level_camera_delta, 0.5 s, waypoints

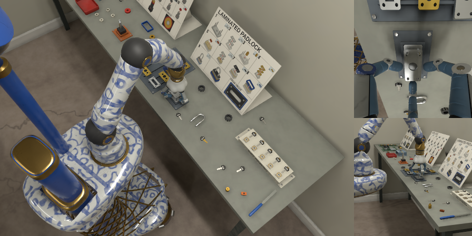R -4 1253 818, 0 100 0, 100 0 10, 46, tips 0 -31 133, 27 16 132, -27 15 133. Base. Camera 1285, 0 87 49, 100 0 0

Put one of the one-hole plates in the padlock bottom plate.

R499484501500500500498t500502500i498499500m502499500 B500500500
